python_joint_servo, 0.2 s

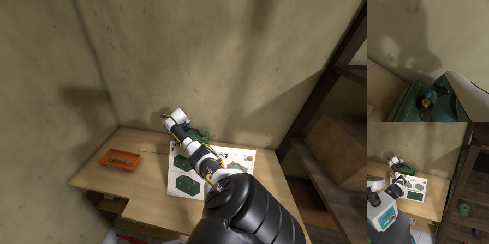R joints 31 38 52 3 -66 53, 476 -663 944, 0 0 -100, 35 -93 0, 13, tips 13 27 124, 16 65 125, 6 45 63, -10 43 56, -22 42 51. Torso joints 451. Base. Head -54 37. Camera 43 -77 1568, 46 -65 -60, -81 -58 0
arm.servo_j([0.548, 0.669, 0.912, 0.051, -1.148, 0.929])
arm.gripper.move(0.013)
arm.move_thumb(0.013, 0.027, 0.124)
arm.move_index(0.016, 0.065, 0.125)
arm.move_middle(0.006, 0.045, 0.063)
arm.move_ring(-0.010, 0.043, 0.056)
arm.move_little(-0.022, 0.042, 0.051)
torso.move(0.451)
base.move(0.000, 0.000, 0.000)
head.move(-0.951, 0.641)

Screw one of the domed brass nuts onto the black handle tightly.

arm.servo_j([0.436, 0.778, 1.023, 0.417, -1.002, 0.463])
arm.move_thumb(0.014, 0.026, 0.124)
arm.move_index(0.015, 0.066, 0.125)
arm.move_middle(0.006, 0.044, 0.069)
arm.move_ring(-0.010, 0.042, 0.061)
arm.move_little(-0.021, 0.040, 0.056)
